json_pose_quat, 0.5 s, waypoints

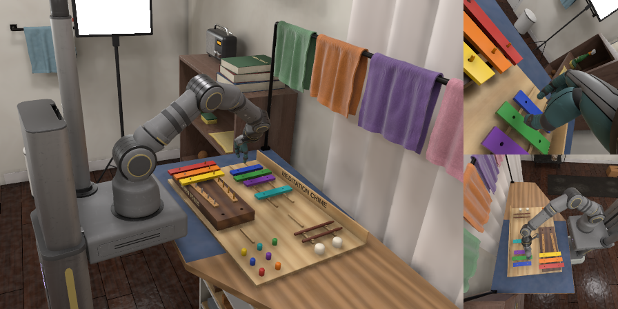R 529 196 113, 8 0 -100, 0 100 0, 20, tips 13 17 104, 13 62 105, 5 37 62. Base. Camera -250 -1035 838, 46 77 -44, 87 -49 4
{"arm": {"position": [0.529, 0.196, 0.113], "rotation": [0.040, 0.001, 0.999, 0.000], "gripper": 0.020, "thumb": [0.013, 0.017, 0.104], "index": [0.013, 0.062, 0.105], "middle": [0.005, 0.037, 0.062]}, "base": [0.000, 0.000, 0.000]}

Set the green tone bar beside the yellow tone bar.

{"arm": {"position": [0.585, 0.196, 0.067], "rotation": [0.058, 0.001, 0.998, 0.000]}}
